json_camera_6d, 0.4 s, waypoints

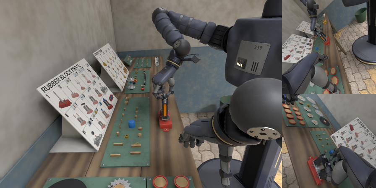R 99 18 722, 7 90 43, -87 27 -42, 10, tips 17 29 107, 18 65 108, 6 43 73, -10 39 63, -22 39 58. L 155 150 381, 6 91 42, 19 40 -90, 96, tips 15 12 123, 21 -106 124, 4 -106 125, -13 -107 122, -28 -104 102. Base. Camera 447, -7 -90 -42
{"right": {"position": [0.099, 0.018, 0.722], "rotation": [0.491, 0.339, -0.802, -0.868, 0.266, -0.419], "gripper": 0.010, "thumb": [0.017, 0.029, 0.107], "index": [0.018, 0.065, 0.108], "middle": [0.006, 0.043, 0.073], "ring": [-0.010, 0.039, 0.063], "little": [-0.022, 0.039, 0.058]}, "left": {"position": [0.155, 0.150, 0.381], "rotation": [0.979, -0.137, 0.152, 0.195, 0.399, -0.896], "gripper": 0.096, "thumb": [0.015, 0.012, 0.123], "index": [0.021, -0.106, 0.124], "middle": [0.004, -0.106, 0.125], "ring": [-0.013, -0.107, 0.122], "little": [-0.028, -0.104, 0.102]}, "base": [0.000, 0.000, 0.000]}

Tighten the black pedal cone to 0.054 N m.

{"right": {"position": [0.099, 0.018, 0.721], "rotation": [0.553, 0.320, -0.769, -0.830, 0.290, -0.476], "gripper": 0.010, "thumb": [0.017, 0.029, 0.107], "index": [0.018, 0.065, 0.108], "middle": [0.006, 0.043, 0.074], "ring": [-0.010, 0.039, 0.065], "little": [-0.021, 0.039, 0.059]}, "left": {"position": [0.155, 0.150, 0.381], "rotation": [0.979, -0.137, 0.152, 0.195, 0.399, -0.896], "gripper": 0.096, "thumb": [0.015, 0.012, 0.123], "index": [0.021, -0.106, 0.124], "middle": [0.004, -0.106, 0.125], "ring": [-0.013, -0.107, 0.122], "little": [-0.028, -0.104, 0.102]}, "base": [0.000, 0.000, 0.000]}
